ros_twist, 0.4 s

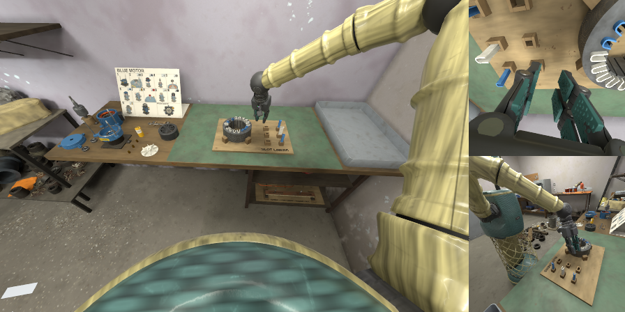R 847 -203 139, 34 -20 -92, 52 85 0, 28. Base. Camera 130 -6 619, 67 -5 -74, -7 -100 0

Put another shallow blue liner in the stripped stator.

twist: {linear: {x: 0.069, y: -0.206, z: -0.011}, angular: {x: -0.01, y: -0.03, z: 0.63}}
gripper: {position: 0.028}
cmd_vel: {linear: {x: 0.000, y: 0.000}, angular: {z: 0.000}}
